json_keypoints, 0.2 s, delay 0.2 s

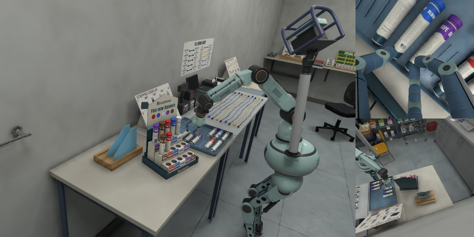R 496 326 89, 24 -16 -96, -95 -22 -21, 22, tips 0 -40 147, 7 4 147, -7 4 147. Base. Camera -80 1707 853, 41 -81 -41, -86 -49 11
{"arm": {"points": [466.2, 345.9, 203.2, 515.4, 330.9, 92.9, 475.7, 321.8, 84.3], "thumb": [0.0, -39.7, 146.5], "index": [7.4, 3.9, 146.9], "middle": [-7.4, 3.8, 146.7]}, "base": [0.0, 0.0, 0.000]}

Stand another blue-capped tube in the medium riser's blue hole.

{"arm": {"points": [515.8, 283.4, 187.1, 536.6, 279.9, 67.3, 495.8, 279.8, 67.1], "thumb": [0.0, -39.5, 146.5], "index": [6.7, 3.1, 145.9], "middle": [-6.9, 3.7, 146.5]}, "base": [0.0, 0.2, 0.000]}
